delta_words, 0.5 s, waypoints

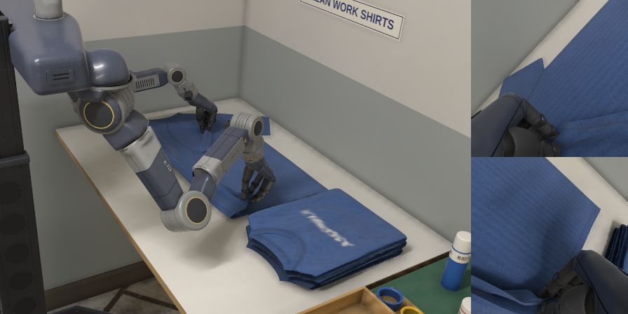R 93 854 1358, -29 94 -18, 79 34 50, 0, tips 15 36 125, 21 50 126, 3 52 127, -13 47 122, -27 49 110. L -48 869 1804, 0 100 0, -96 0 -29, 0, tips 14 -39 125, 21 -53 126, 2 -48 125, -13 -47 121, -28 -49 109. Base. Camera 1692, 3 47 88, 100 -7 0

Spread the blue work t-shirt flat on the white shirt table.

R right 0 close 1t506543477i497477488m502484492r500500500l500500500 L left 8 up 27 near 1 tipaway 0 open 1t506458477i498525488m504511494r500500500l500500500 B500500500
